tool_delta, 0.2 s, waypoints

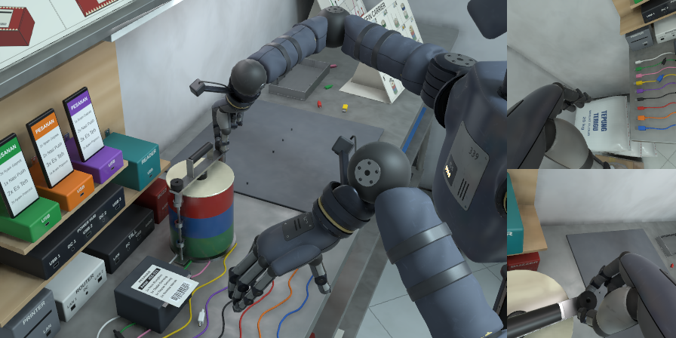R -61 747 1207, -7 99 -12, -31 9 94, 10, tips 15 28 125, 17 63 125, 7 45 62, -10 43 56, -22 42 51. L 48 599 598, 0 100 0, 100 0 9, 96, tips 15 12 123, 21 -106 124, 4 -106 125, -13 -107 122, -28 -104 102. Base. Camera 973, 1 56 83, 100 -2 0

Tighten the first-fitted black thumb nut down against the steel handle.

R500499500501499502490t502504499i500496499m500500500r500500500l501499500 L500500500500500500500 B500500500
